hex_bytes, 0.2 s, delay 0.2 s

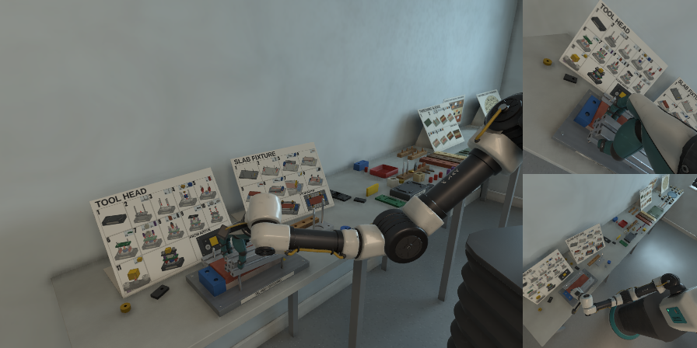R -95 528 772, -6 100 8, -62 -10 78, 39, tips 15 19 124, 24 72 125, 6 73 125, -10 40 58, -21 39 53. Base. Camera 664, -1 35 94, 100 4 0

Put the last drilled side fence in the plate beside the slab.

7F9805803800800800BFA8008008008008008008008008007F48097FC7FB80A7F4800800800
